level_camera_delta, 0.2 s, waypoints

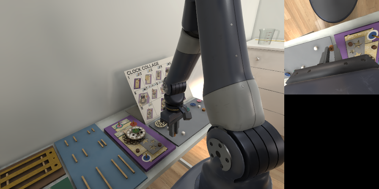R 103 471 542, 1 100 1, -77 1 -64, 17. Base. Camera 537, -3 46 89, 100 7 0

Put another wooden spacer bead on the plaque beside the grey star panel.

R451498466499500501484 B500500500
